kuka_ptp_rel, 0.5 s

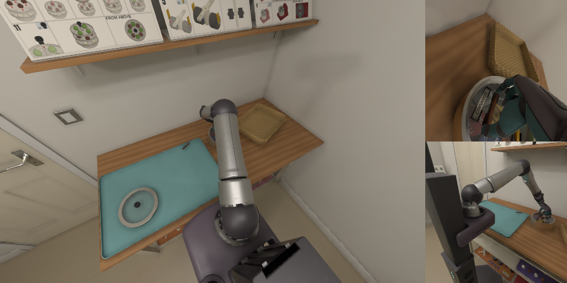R joints 22 69 11 60 122 -56 -71, 647 -291 946, 0 0 -100, -5 -100 0, 51, tips 15 2 124, 15 92 125, 6 44 73, -10 42 62, -22 40 57. Torso joints 824. Base. Camera 11 116 1705, 56 -31 -77, -48 -88 0

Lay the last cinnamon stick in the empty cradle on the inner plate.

PTP_REL {A1 -1.02, A2 -4.23, A3 1.19, A4 2.94, A5 0.35, A6 -1.93, A7 -0.35}
GRIP(52.8)
SET_thumb({thumb_x -0.3, thumb_y -1.6, thumb_z 0.0})
SET_index({index_x 0.0, index_y 1.8, index_z 0.0})
SET_ring({ring_x 0.0, ring_y -1.1, ring_z 1.9})
SET_little({little_x 0.7, little_y -1.0, little_z 2.4})
